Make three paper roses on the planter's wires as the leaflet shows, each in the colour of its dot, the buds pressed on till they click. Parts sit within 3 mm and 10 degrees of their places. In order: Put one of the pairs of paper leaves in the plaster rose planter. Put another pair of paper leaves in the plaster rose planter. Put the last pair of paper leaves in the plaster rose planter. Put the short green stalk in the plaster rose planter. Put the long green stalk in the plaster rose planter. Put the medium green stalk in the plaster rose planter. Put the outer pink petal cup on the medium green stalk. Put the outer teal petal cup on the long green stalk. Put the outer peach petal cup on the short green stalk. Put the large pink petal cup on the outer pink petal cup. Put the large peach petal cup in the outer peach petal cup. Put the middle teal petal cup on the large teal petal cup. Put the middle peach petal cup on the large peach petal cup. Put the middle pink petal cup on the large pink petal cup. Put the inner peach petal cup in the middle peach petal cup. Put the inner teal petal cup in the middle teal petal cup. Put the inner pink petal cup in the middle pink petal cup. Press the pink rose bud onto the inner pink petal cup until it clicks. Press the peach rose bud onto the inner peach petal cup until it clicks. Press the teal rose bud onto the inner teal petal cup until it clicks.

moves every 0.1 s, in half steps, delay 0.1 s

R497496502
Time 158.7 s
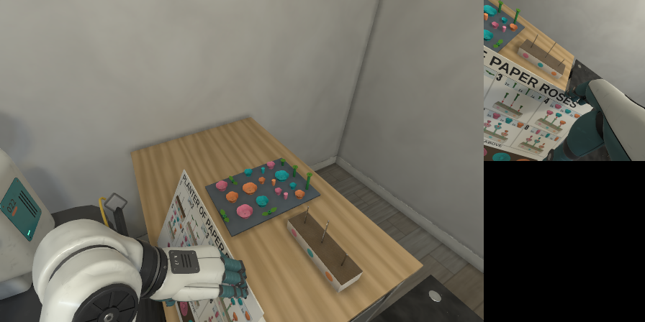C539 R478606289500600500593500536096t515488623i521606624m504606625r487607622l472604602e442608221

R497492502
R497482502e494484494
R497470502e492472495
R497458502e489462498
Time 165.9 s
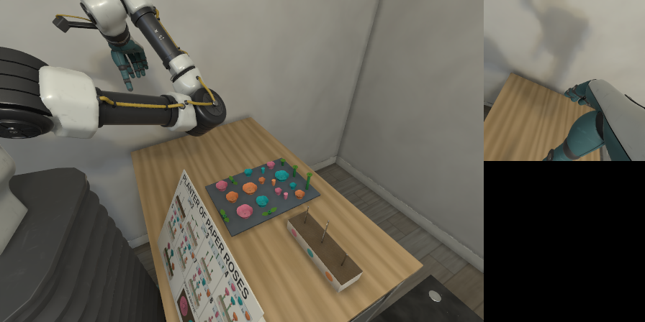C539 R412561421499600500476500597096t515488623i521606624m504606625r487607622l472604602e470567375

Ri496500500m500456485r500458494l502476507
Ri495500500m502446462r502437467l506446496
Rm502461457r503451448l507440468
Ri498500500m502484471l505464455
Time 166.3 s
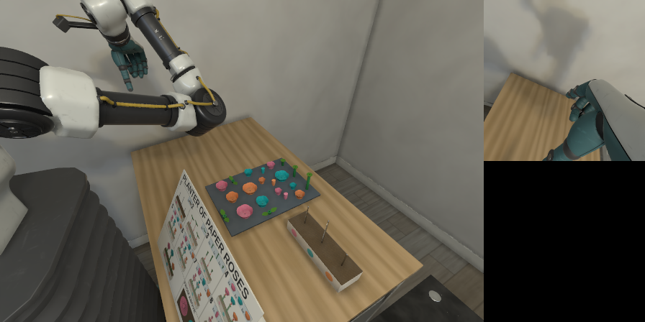C539 R412561421499600500476500597076t515488623i516605624m505551598r489548601l476560605e470567375

Rl501491466
Rm500499494l500501485
Rt500501500i500499500m500500495r500501495l500501494
R494498499498500501500t500512501i500489501
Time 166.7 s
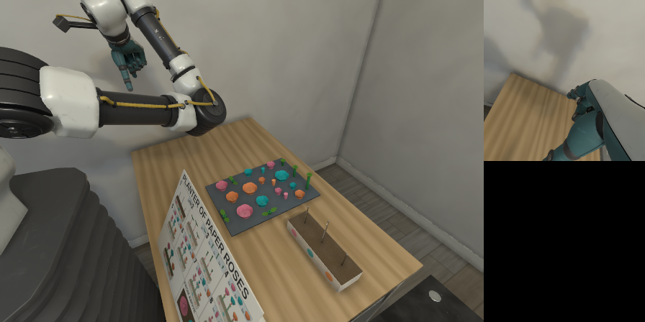C539 R412561421499600500476500597072t515488623i515605624m506543577r490539570l479539561e470567375

R494502499496498505500t500515501i500487501
R492508503492496510500t500514501i500485501
R492516505485496514500t500513500i500486500
R491520508481496522500t500513500i500487500
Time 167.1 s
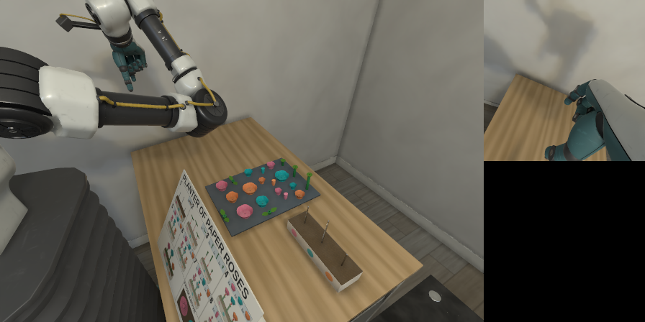C539 R411563421495600495474503597047t515504625i515588625m506544574r490540566l479539560e471567374

R492524510477496527500t500513500i500488500
R493522511477498531500t500511500i500488500
R494518513477500531500t500509500i500488500
R497516514478504533500t500509500i500495500
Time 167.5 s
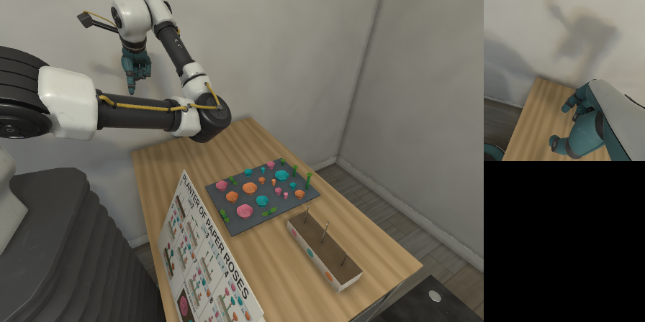C539 R409568423475595479470513595024t515519625i515572625m506543574r490540566l479539560e473569370

R501514516480506532500t500508500i500495500
R506510520483510532500t500503499i500494499
R509508522483512532500t501513496i502482495m500500497r500500497l500500498
R513508525483514532500t500506499i500495499m500500499r500500499l501500500
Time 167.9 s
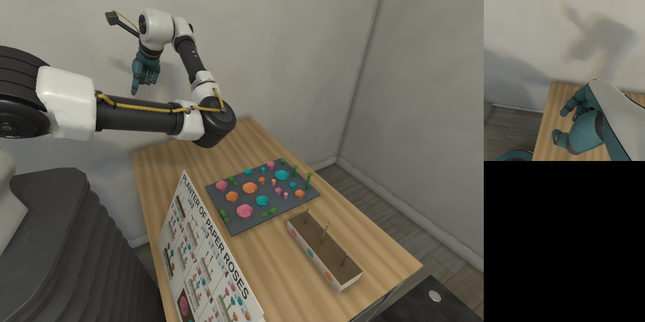C539 R410571427453582468471520594011t515528624i516564625m506543574r490540566l479539559e476569366

R518506529483516530500t501512497i501492497m500500498r500501498l500500498
R522506531485520528500t499494502i498510503m500500502r500500502l500500501
R529506534486522530500
R534506535486524530500
